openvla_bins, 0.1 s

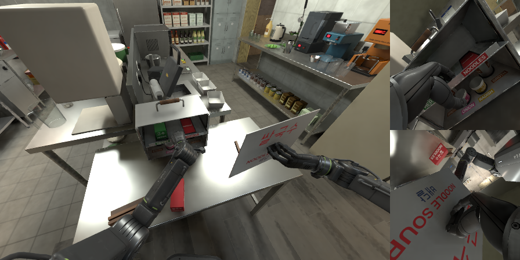R 305 64 521, -44 -64 62, -90 31 -32, 35, tips 12 20 104, 18 52 104, 2 82 105, -11 56 102, -23 58 92. L -70 62 709, -12 36 92, 26 91 -32, 45, tips 12 -11 105, 18 -69 105, 4 -68 105, -11 -69 102, -23 -71 92. Base. Camera 671, 0 -72 -70

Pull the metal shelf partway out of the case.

128 128 128 128 128 128 61 128 128 128 128 128 128 128 128 128 128 128 128 128 128 128 130 131 124 128 128 128 142 128 128 128 128 128 128 128 128 128 128 128 128 128 128 128 128 128 128
